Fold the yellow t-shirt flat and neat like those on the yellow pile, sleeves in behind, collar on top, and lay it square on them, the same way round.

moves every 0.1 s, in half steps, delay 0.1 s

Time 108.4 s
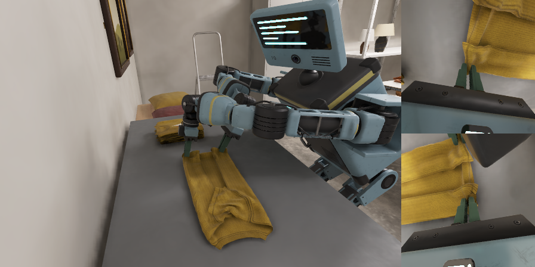C524 R514614459454588490479500598006e526552538 L479614451481598493521497402008e549564407

R502474493e505482496 L502476493502500499500
R502476493e506482492 L502474493
R502476493e506480494 L502474493
R502478493e505486494 L502478493
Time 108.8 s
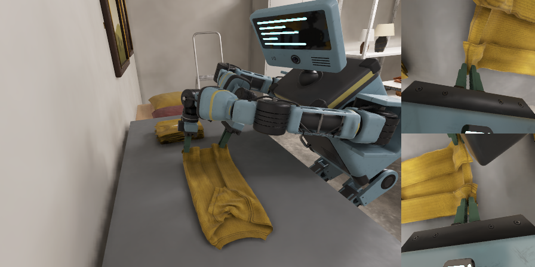C524 R514608457454588490479500598006e527549537 L479609449480598494521498402008e550560406

R504478493 L501478491
R503478491 L501478489502500501500
R503478491 L503478489
R503478491 L502478487
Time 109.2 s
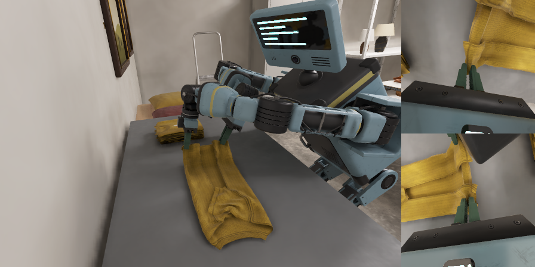C524 R515603455454588490479500598006e528546536 L480604447480598495521499402008e551558404

R503478489 L502478487
R503478489 L503478489
R503480489 L502480487
R502480487 L502480485
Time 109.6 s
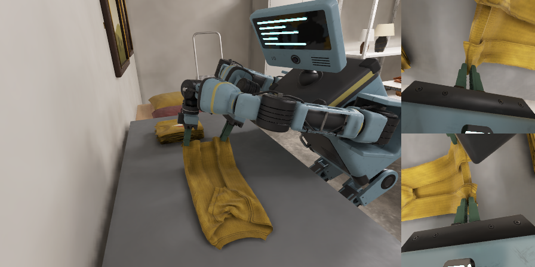C524 R515599453454588490479500598006e529544534 L480600444480598495521499402008e552556402

R504480486 L502480485
R506480486 L504480484
R504480484 L504480484
R504482484 L502482485502500499500
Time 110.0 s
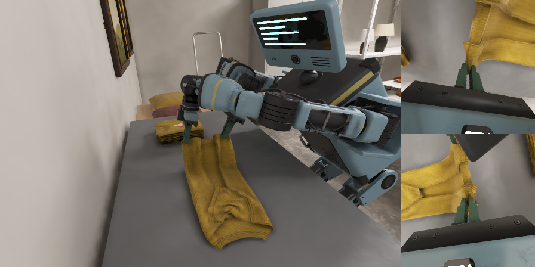C524 R516595450454588490479500598006e530542531 L481595441480598495521499402008e552554399

L501490489
hold
L501500502
hold
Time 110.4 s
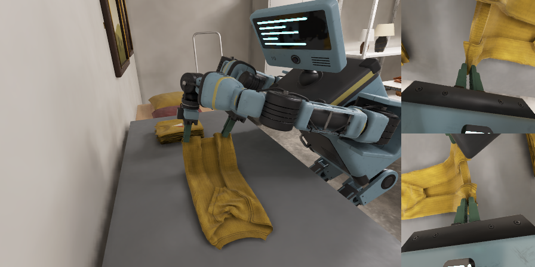C524 R516594449454588490479500598006e530542530 L481594440480598496521500402008e553553398

hold
hold
R500498500 B500503500
B500507500
B500512500
